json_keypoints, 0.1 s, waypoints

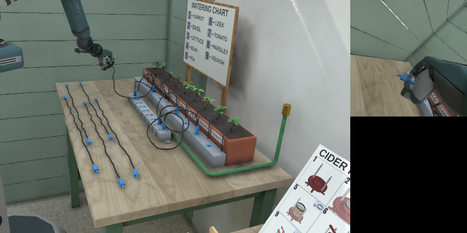R 683 -33 943, 30 -4 -95, 95 -5 30, 2, tips 18 34 106, 18 58 108, 7 45 63. Base. Camera -662 -1162 1427, 81 43 -39, 49 -87 6
{"arm": {"points": [647.4, -27.9, 1057.9, 672.4, -32.1, 940.1, 693.7, -33.2, 946.8], "thumb": [17.9, 34.1, 106.5], "index": [18.3, 57.8, 107.8], "middle": [6.7, 45.0, 62.7]}, "base": [0.0, 0.0, 0.000]}

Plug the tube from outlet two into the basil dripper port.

{"arm": {"points": [681.6, -27.4, 1067.7, 723.0, -72.7, 964.1, 741.0, -66.3, 970.4], "thumb": [19.9, 46.5, 100.3], "index": [21.0, 46.7, 100.8], "middle": [6.7, 45.0, 62.6]}}
